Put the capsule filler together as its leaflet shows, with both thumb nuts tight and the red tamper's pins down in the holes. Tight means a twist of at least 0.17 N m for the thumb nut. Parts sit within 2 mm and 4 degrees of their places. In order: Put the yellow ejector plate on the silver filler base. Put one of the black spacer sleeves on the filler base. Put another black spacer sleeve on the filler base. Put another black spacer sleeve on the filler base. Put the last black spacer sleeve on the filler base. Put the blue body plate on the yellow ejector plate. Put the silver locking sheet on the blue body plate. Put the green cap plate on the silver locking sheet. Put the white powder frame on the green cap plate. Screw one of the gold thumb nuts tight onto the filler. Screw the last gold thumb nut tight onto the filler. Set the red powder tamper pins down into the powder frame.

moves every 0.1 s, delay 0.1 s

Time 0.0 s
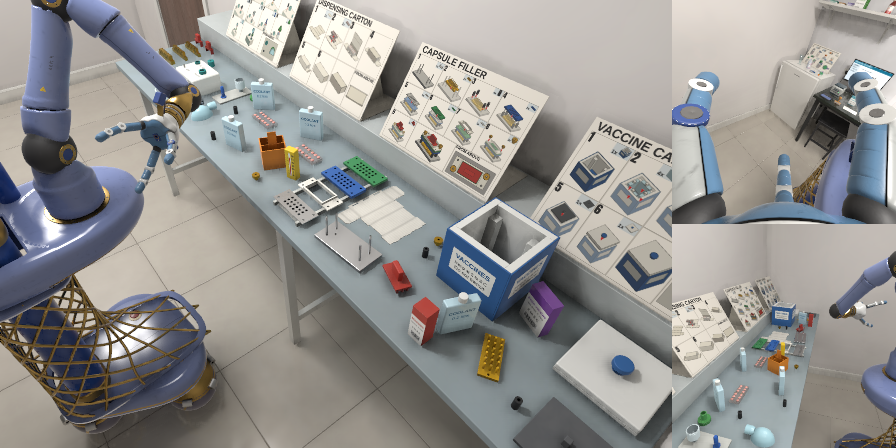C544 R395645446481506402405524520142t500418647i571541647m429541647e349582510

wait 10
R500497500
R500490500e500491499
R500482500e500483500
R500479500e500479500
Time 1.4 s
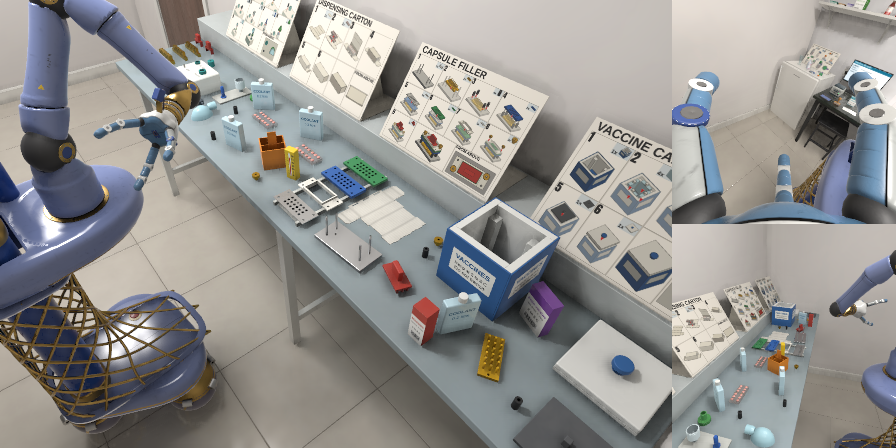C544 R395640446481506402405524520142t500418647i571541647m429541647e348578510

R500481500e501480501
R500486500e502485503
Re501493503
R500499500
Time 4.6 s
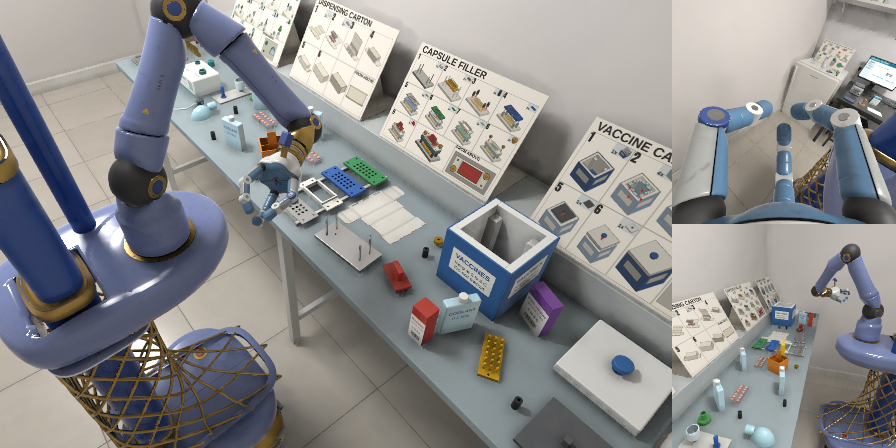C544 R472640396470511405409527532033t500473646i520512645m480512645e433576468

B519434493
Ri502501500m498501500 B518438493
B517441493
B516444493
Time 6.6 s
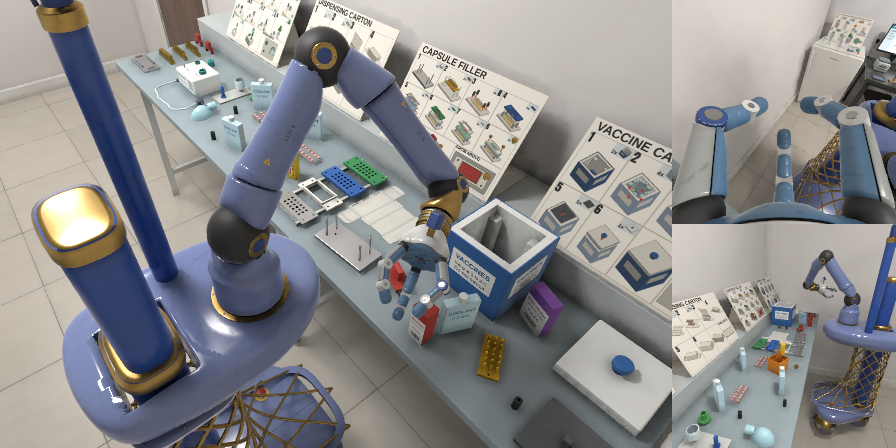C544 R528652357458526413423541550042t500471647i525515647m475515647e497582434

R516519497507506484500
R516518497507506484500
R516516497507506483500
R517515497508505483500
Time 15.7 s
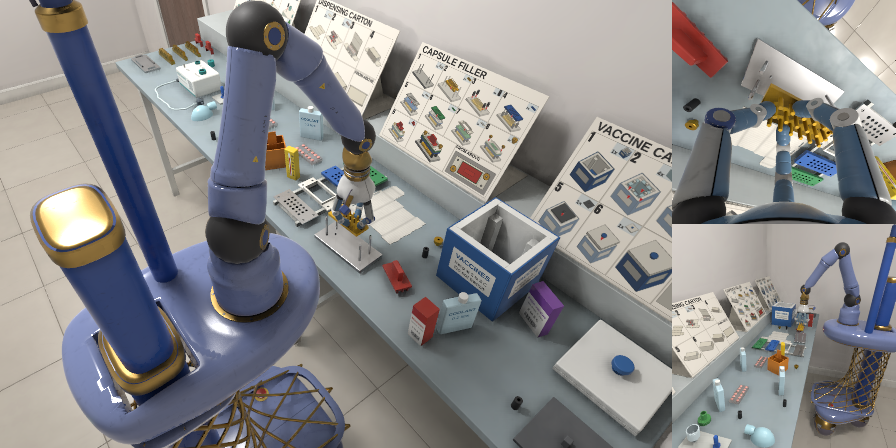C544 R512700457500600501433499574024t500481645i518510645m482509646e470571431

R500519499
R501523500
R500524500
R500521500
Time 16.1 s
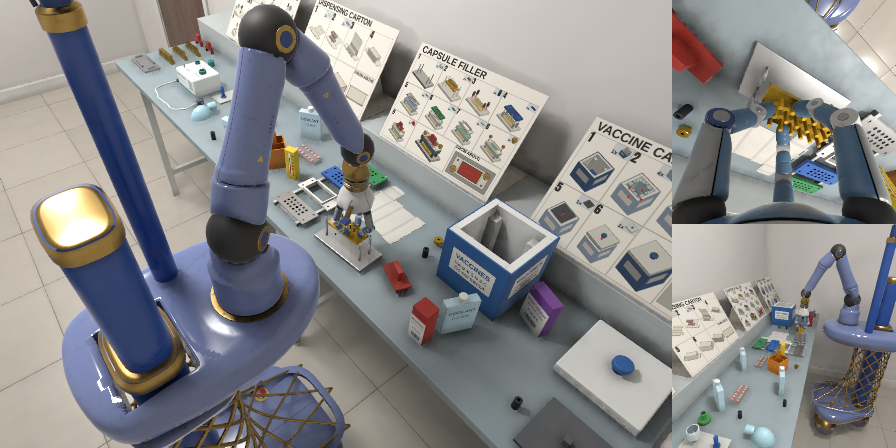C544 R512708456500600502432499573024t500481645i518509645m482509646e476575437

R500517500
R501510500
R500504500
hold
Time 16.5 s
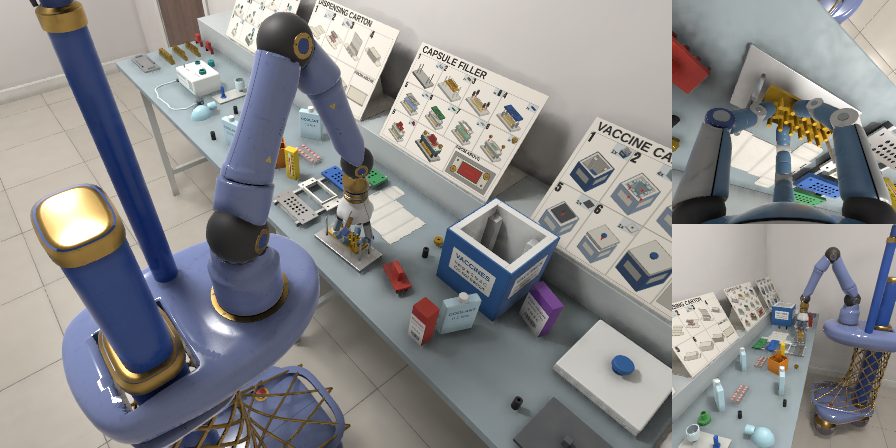C544 R512715456500600502432499573024t500481645i518509645m482509646e480578440

hold
hold
R500501499
R500502499
R500502500
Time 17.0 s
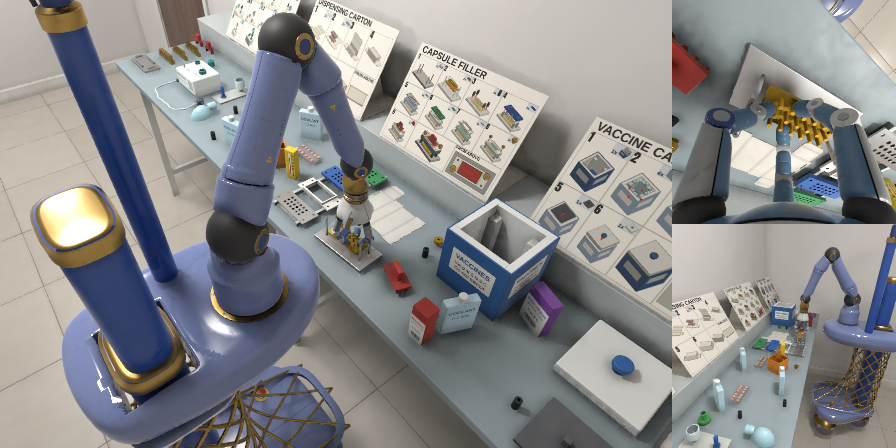C544 R511715456500600502432499573024t500481645i518509645m482509646e480578440

R500502500
hold
R500501500500501500500
R500501500
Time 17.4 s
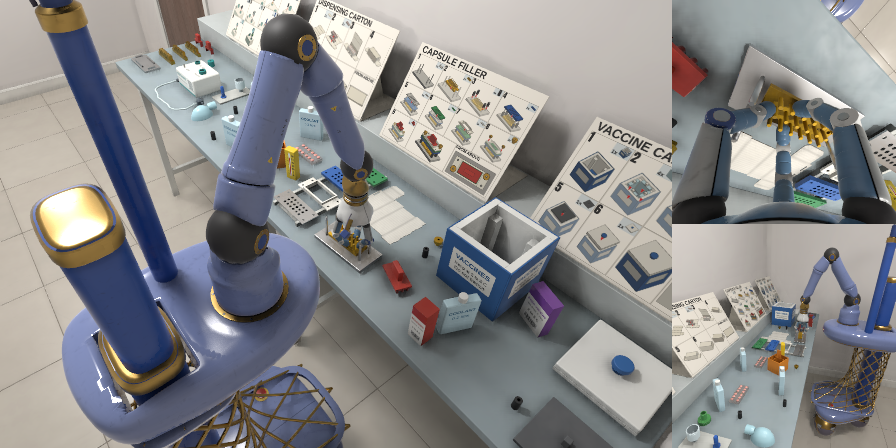C544 R511716456500600502432499573024t500481645i518509645m482509646e481578440

R500501500500501500500t500515493i483489491
R500500500500500500500
R500500500500498500500
R500501500
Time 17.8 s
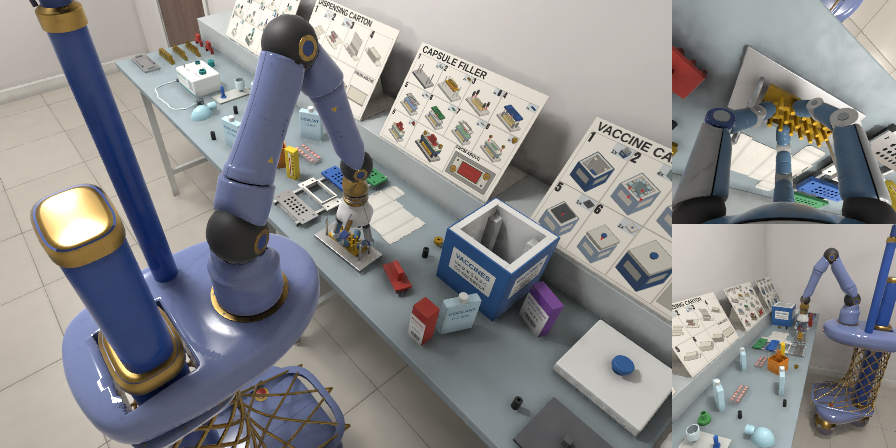C544 R511717456500600502432499574024t500481645i518509646m482510645e481579440

R501502500500500500500
R501503500500501500500
R500504500
R500503500
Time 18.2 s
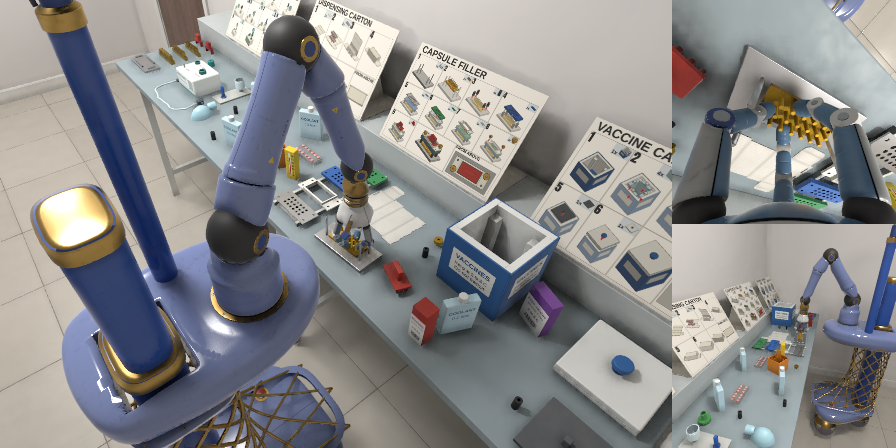C544 R512718456500600502432499573024t500481645i518509646m482509645e482580441

hold
hold
Rt500507497i490494496m510494496
Rt500501500i499500500m501500500
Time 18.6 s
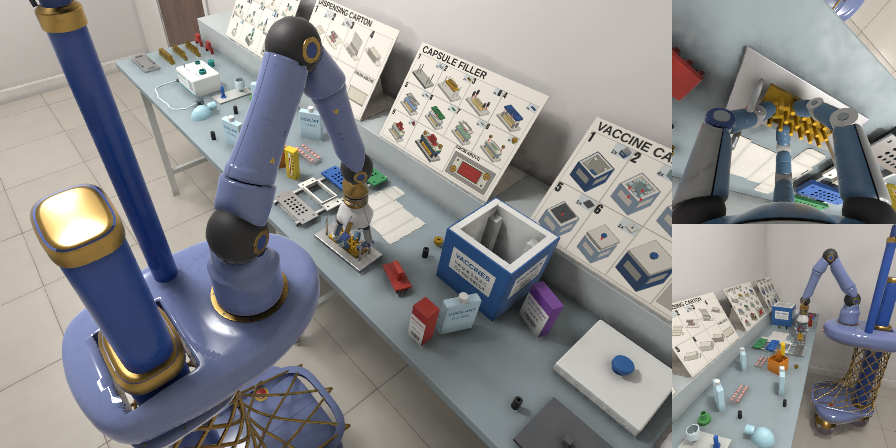C544 R512718456500600502432499573024t500481645i518509646m482510645e483580441

Rt500499500i501500500m499500500
R500501500t500498500i501501500m499501500
Ri502501499m499501499
Rt500497500i502501500m498501500
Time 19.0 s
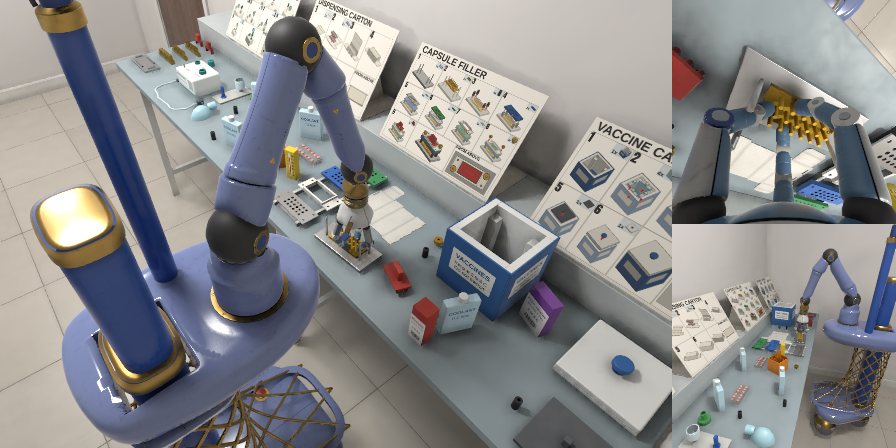C544 R512718456500600502432499573028t500478646i520510646m480510646e483580441

Rt500497500i503502500m497502500
Ri503502500
Ri501501500m499501500
Rt500499500i501501500m499501500
Rt500498501i501501501
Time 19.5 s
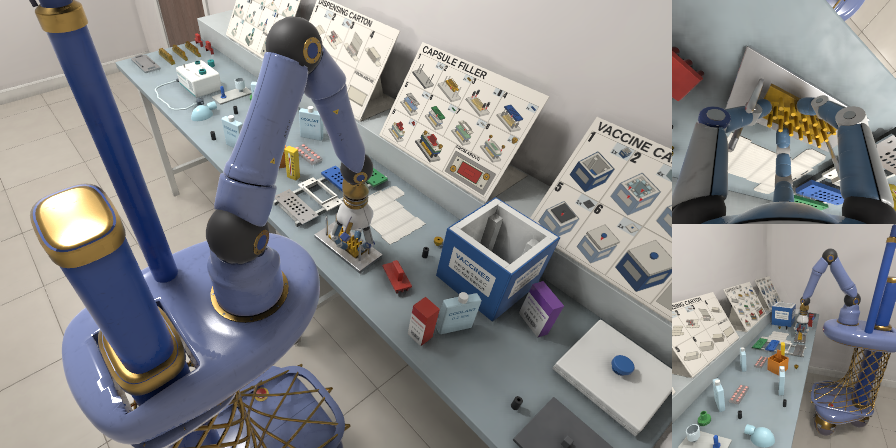C544 R512719456500600502432499573038t500473646i524513646m476513646e483580441

Rt500497501m499502501
Ri501501501
hold
Ri500501500
R500492500t500502500i498500500m502499500
R499478500t500506498i492496497m508495497
R499464499500501500500t500513495i483491492m517490492
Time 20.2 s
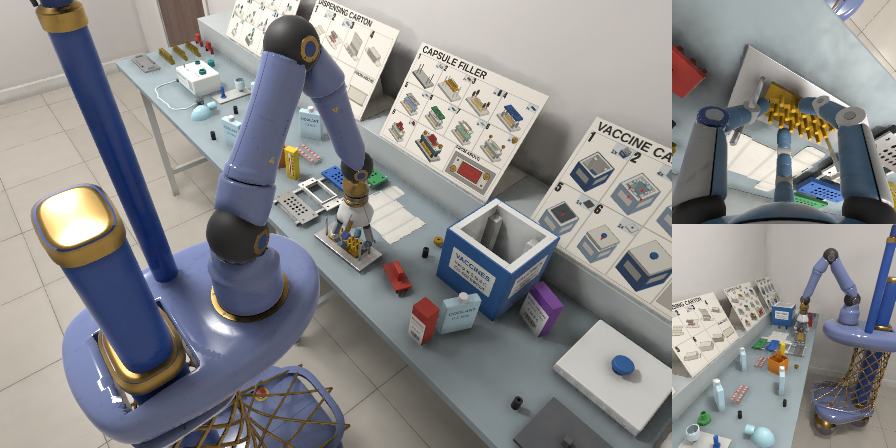C544 R512714456500600502432499573035t500475646i522513646m478513646e479577439

R500454498500502500500t500501500i499500500m501499500e467478475
R508454491500504498500t500501500i499499500m501499500e473479470
R520461480501507496500t500506498i493496497m507496497e485483468
R531472471502509493500t500499501i501500501m499500501
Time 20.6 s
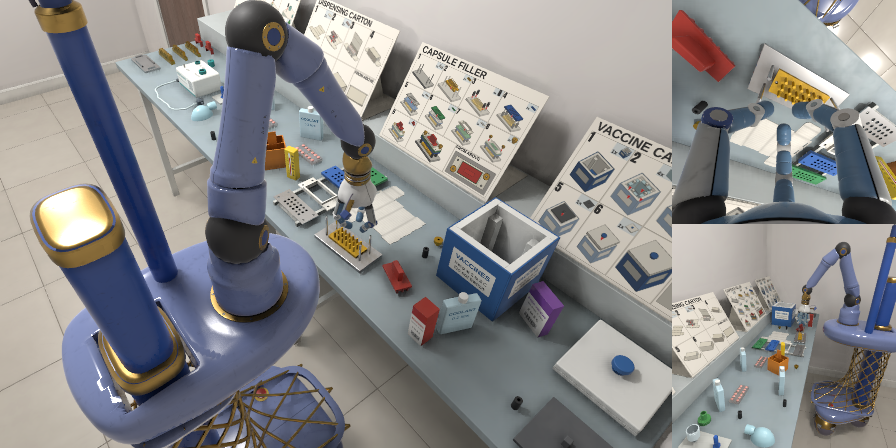C544 R516695452504600504437500577019t500481644i514508643m485508644e469568426

R537481467502510490500t500504499i495497498m506497498
R538488465501511488500t500494503i509505504m492505504
R538492463501512487500m493504503
R539494462500513487500
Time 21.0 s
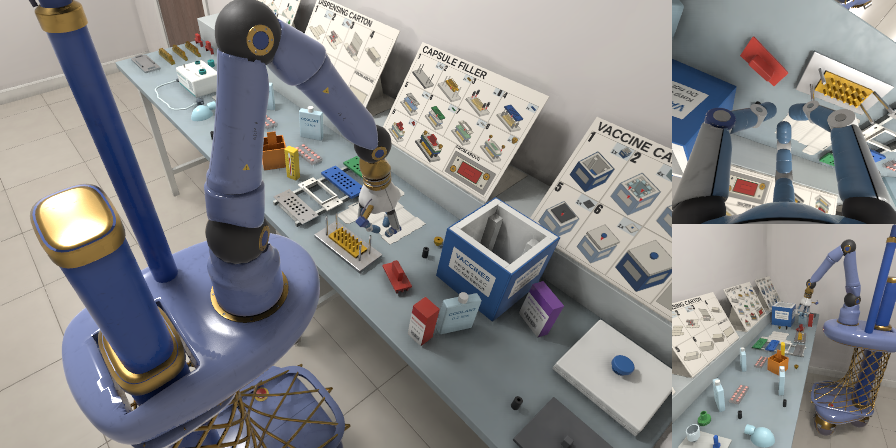C544 R532689438521598505450506586024t500479646i517510645m484509645e469565416

R539496461499514488500i503502502
R538498461499514489500
R537499460498515489500
R536499458498515490500
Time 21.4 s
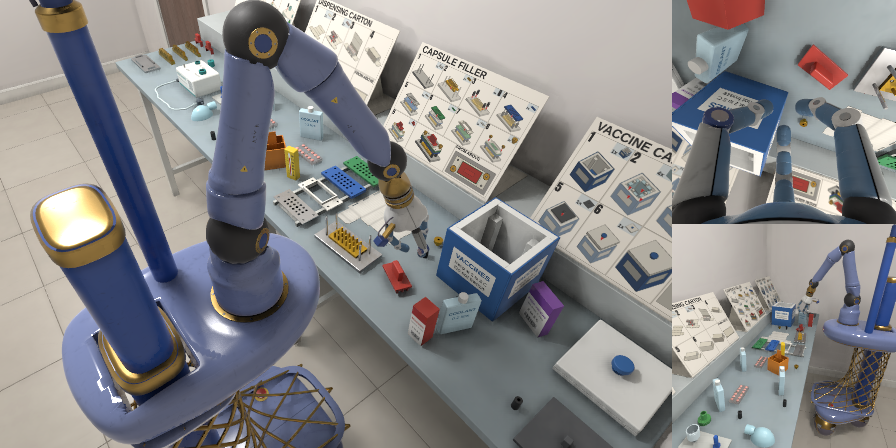C544 R549687421536593498471513595030t500477646i520512647m480511646e474566417

R534500458498515491500
R534500456498515493500
R533500455499515494500
R531501454499515495500
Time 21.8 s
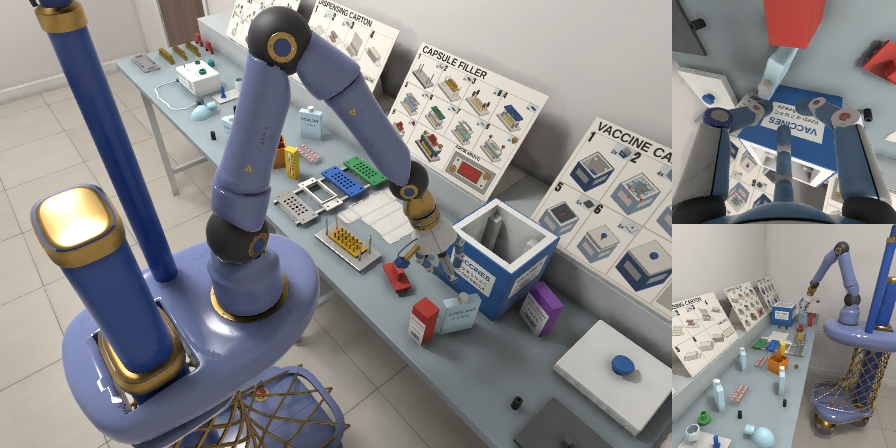C544 R564687403544589488494516599030t500477646i520512647m480511646e483569417

R529502453499515497500e528511499
R528503453500514499500e530512495
R528504452502513502500e533514490
R526506453504512506500e535517487
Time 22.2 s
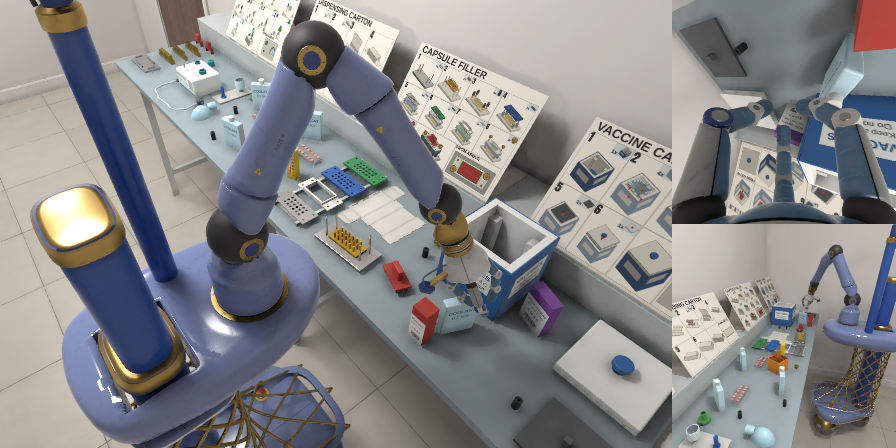C544 R576689382541589480515515598030t500477646i520512647m480511646e496574414

R522507457506511510500e536519484
R519508461508509512500e537522481
R517510465509508513500
R516514467509507513500
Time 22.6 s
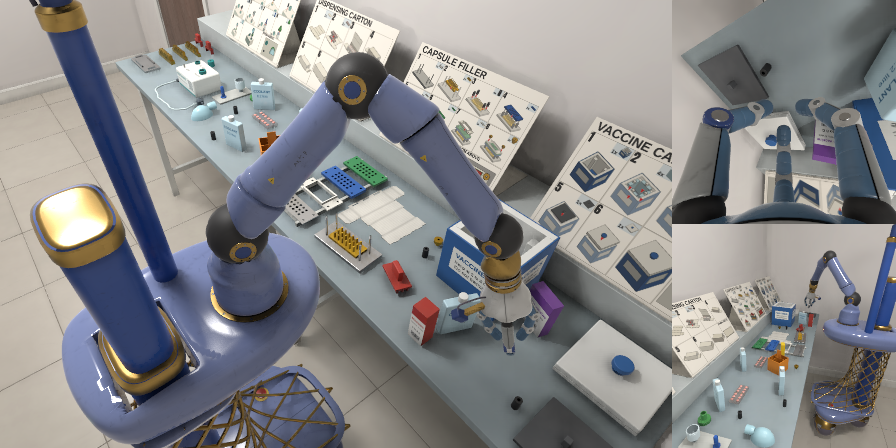C544 R585693365521597486527508596030t500477646i520512647m480511646e513584406

R516519467509507513500
R514525471509507512500
R510531478507506509500
R506530487505504505500
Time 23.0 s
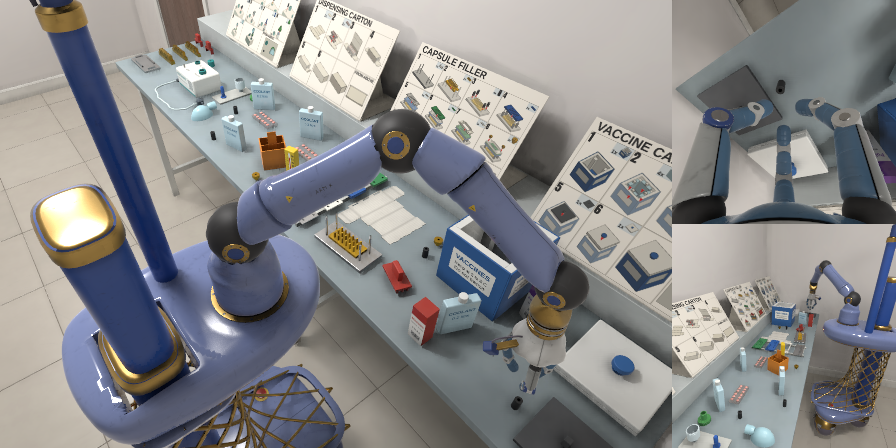C544 R590705353502600498536501593030t500477646i520512647m480511646e528602394

R503525494502502501500
R501518498
R500509501
R500502500500500500500
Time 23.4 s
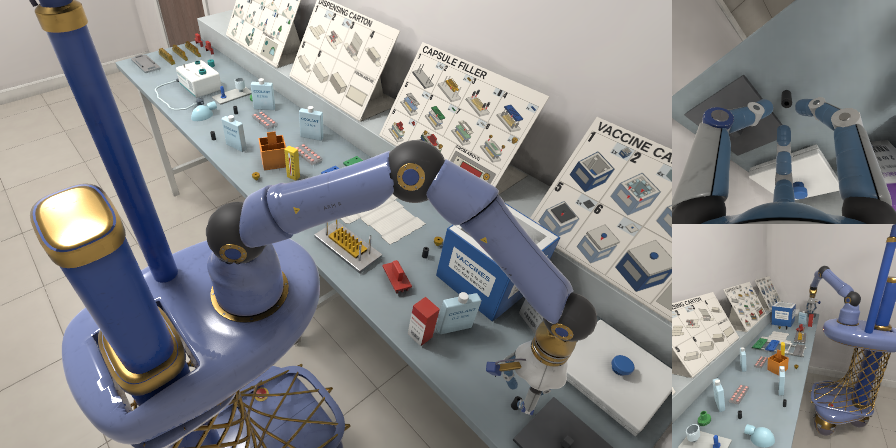C544 R590713352500600500538500592030t500477646i520512647m480511646e532607391

hold
hold
hold
hold
R500506502
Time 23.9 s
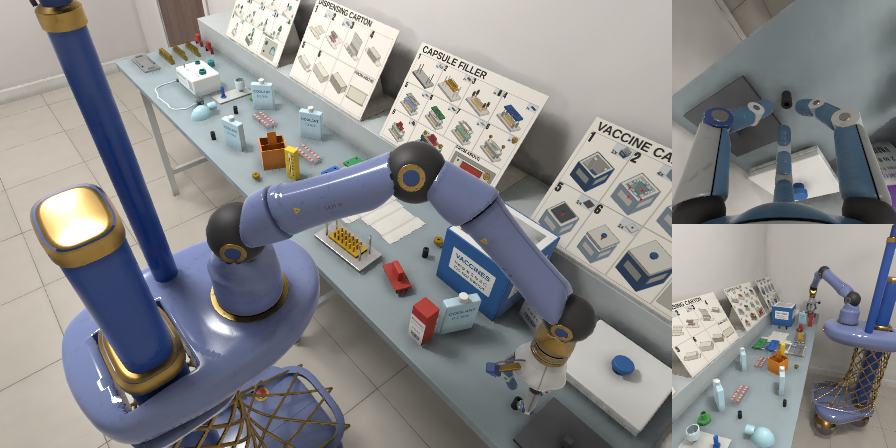C544 R591713352500600500538500592030t500477646i520512647m480511646e532608391

R501513504
R501517503
R500518501
R500513500
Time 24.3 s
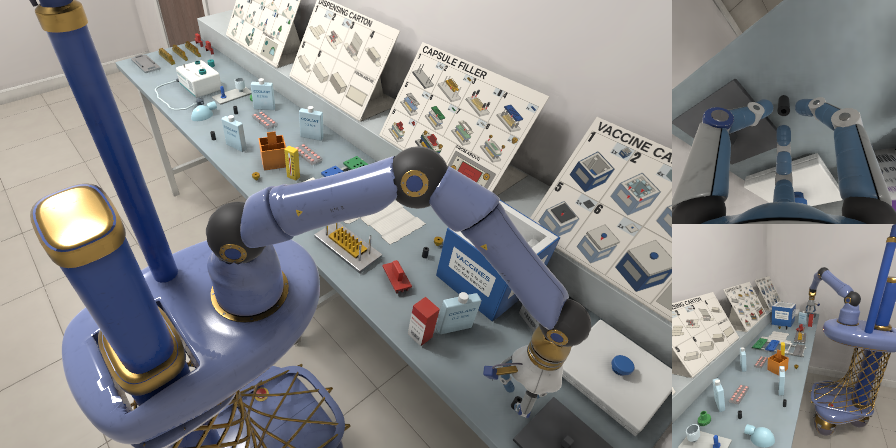C544 R591719353500600500538500592030t500477646i520512647m480511646e533611391

R500507500
R500503500
hold
hold
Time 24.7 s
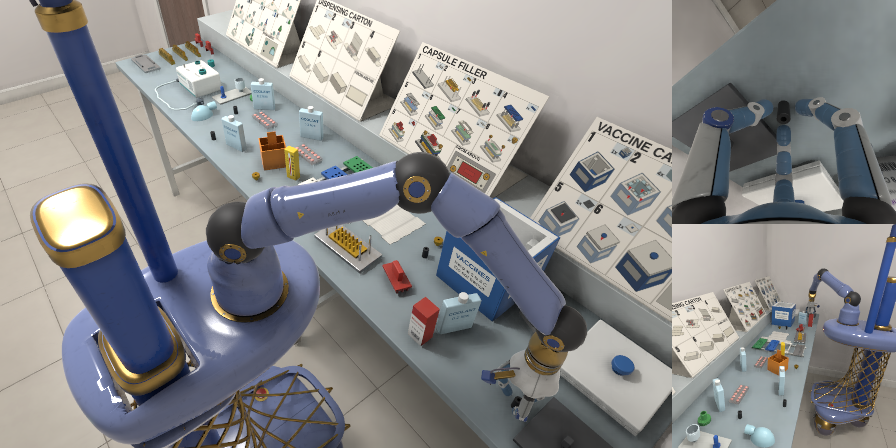C544 R591722353500600500538500592030t500477646i520512647m480511646e534612390

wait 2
Rt500502500i497498500m502499500
Rt500505500i495497500m504498500
Rm504498500
Rt500505500i495497499m504498500
Rt500505500i495497499m504498500
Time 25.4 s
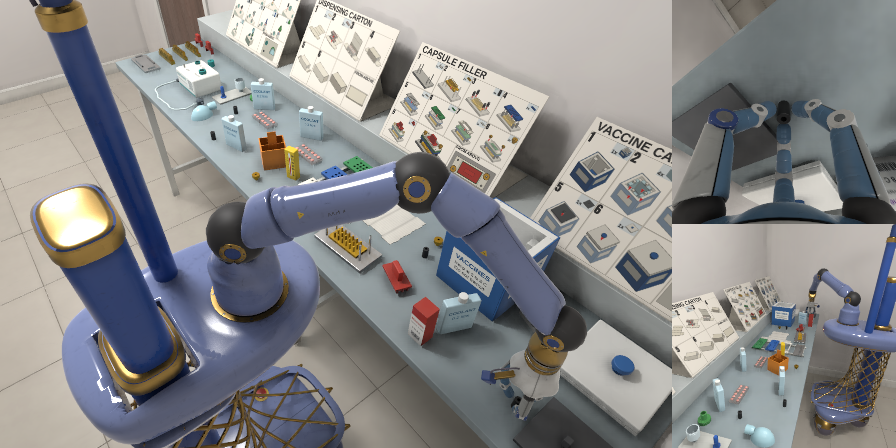C544 R591722353500600500538500592020t500482646i515509647m484509647e534612390

Rt500505500i495497500m504498500
Rt500505500m504498500
Rt500499500i500499500m505497500
Rt500504498i494496497m506496497
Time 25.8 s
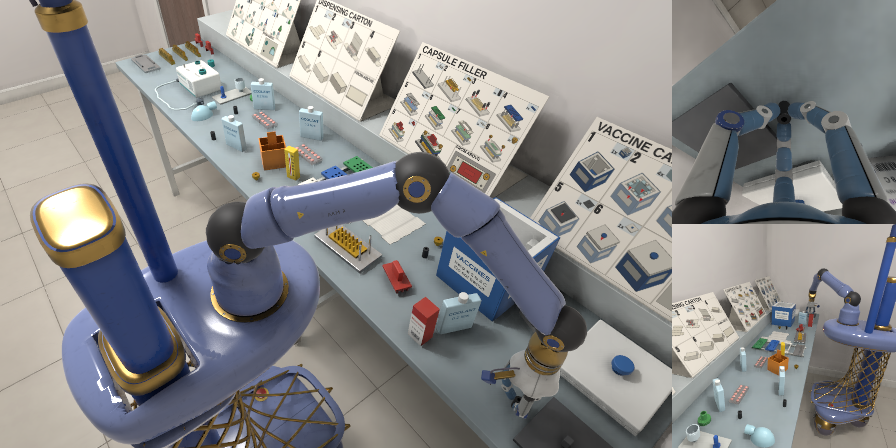C544 R591721353500600500538500592013t500486647i512507647m487508647e534612390

Rt500512493i484491489m515491490
Rt500516492i480489487m518490488
Rt500515492i481490488m517491489
hold
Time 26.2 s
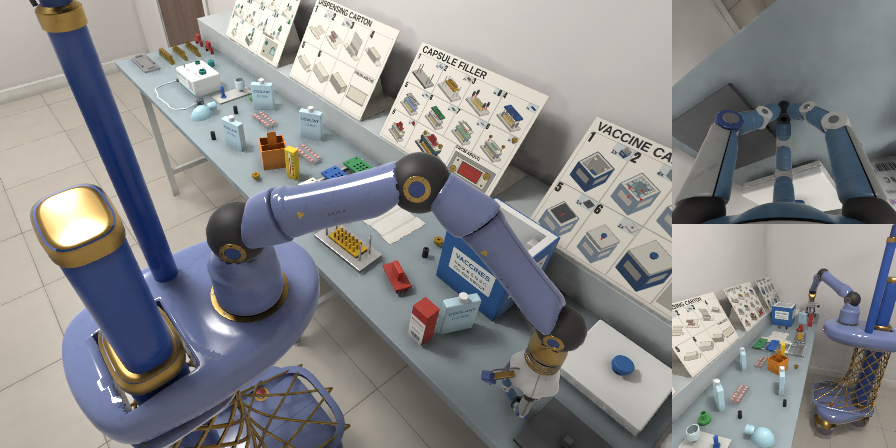C544 R591722353500600500538500592009t500487646i511506646m489506646e534612390

hold
R499484501500499499500e496491505
R499469503499498497500
R496460509497495493500
R495457515496493488500t500516491i480488486m519490487
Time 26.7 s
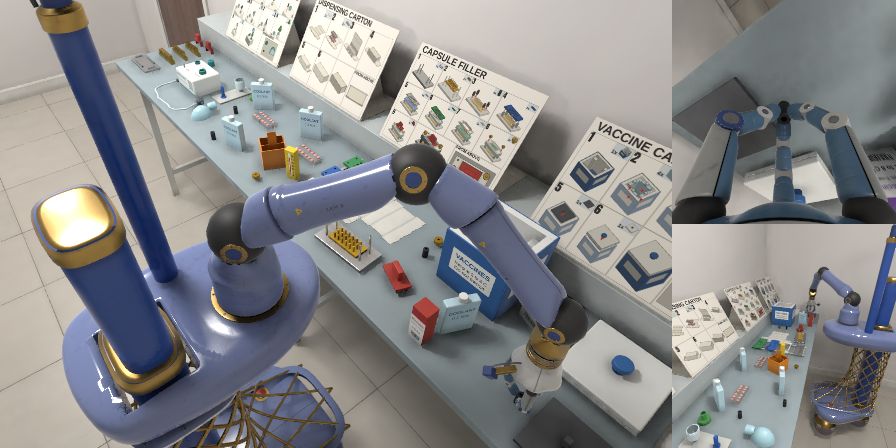C544 R591713354504600499536500593009t500487646i511506646m489506646e529603394

R494461522496493485500
R494469527495492484500
R493476532495492484500m519491488
R491480535496492485500
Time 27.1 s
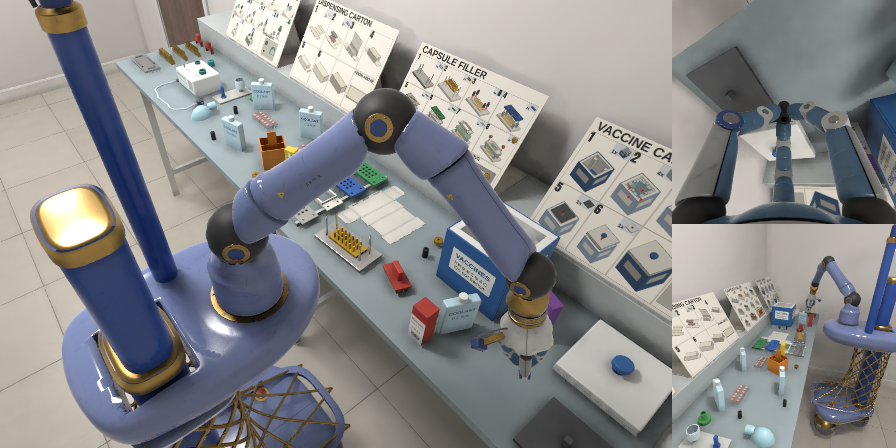C544 R589697364528596493524500597009t500487646i511506646m489506646e513583399

R490482540496490486500
R488484544497489487500
R486487549498487492500
R484490550499486497500t500517491i478487485m520490487
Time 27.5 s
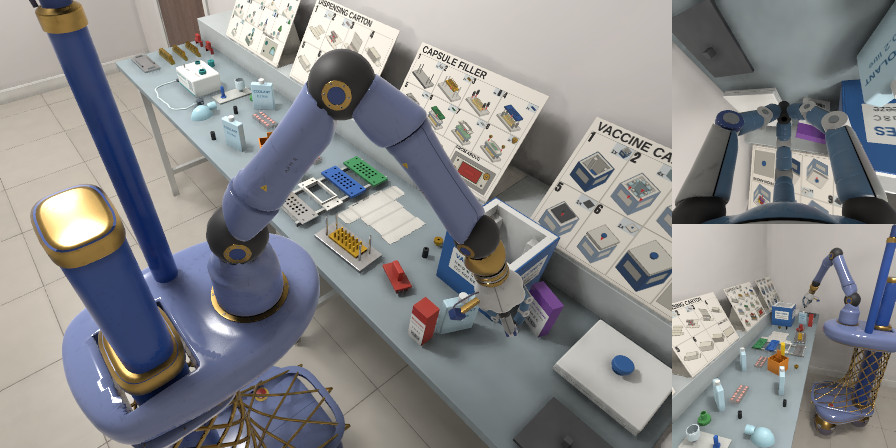C544 R584689382548588494509501600009t500487646i511506646m489506646e498573399

R482493552499486500500t500519489i476485482m522489484
R479495550498485501500i475485481m523488483
R476497549498484502500m523488484
R473498548499485502500
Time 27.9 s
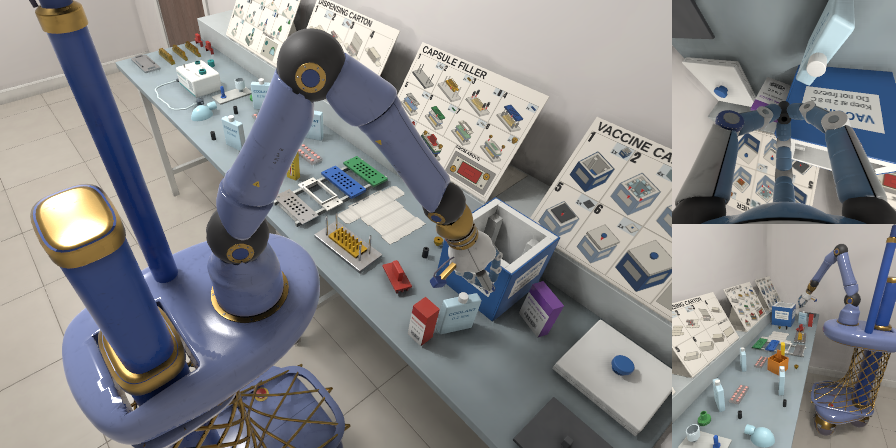C544 R575686405549587503486505599009t500488646i511506646m489506645e489569404

R470499546499485502500
R466501544498484502500
R465501541498485505500e481495514
R465501538498486508500e482496518
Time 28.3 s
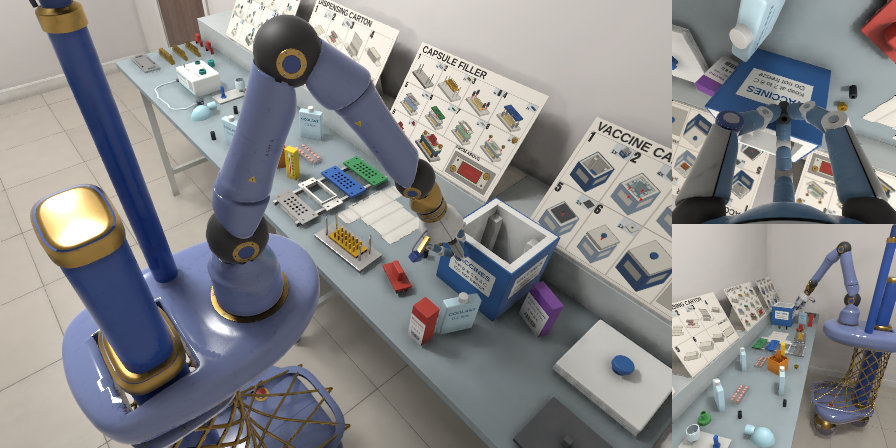C544 R561686424545589511464507593009t500488646i511506646m489505645e481566409

R466502534496488512500e486499517
R469502528495490515500e491501516
R470502525493491517500
R470502525493492516500
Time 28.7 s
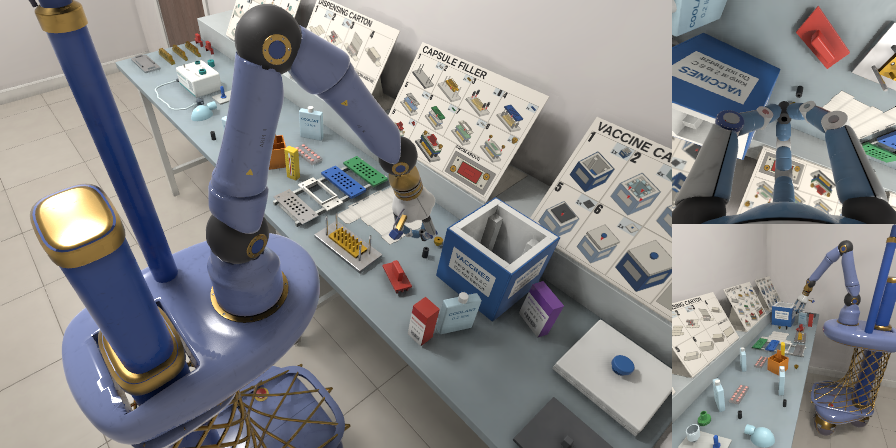C544 R546687438526596511447504585009t500488646i511506646m489505645e476566416

R466504526492492515500
R462506528492491514500
R463510526494492511500t501520489i475485481m523490485
R469513522496494507500
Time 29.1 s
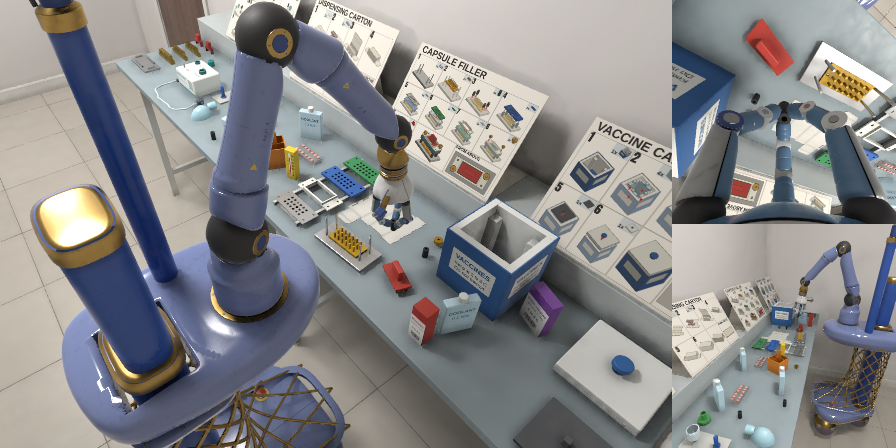C544 R530689449505600501436502577009t500488646i511506646m489506645e475568423

R480517513
R491518506500498501500
R498512502
R500505501
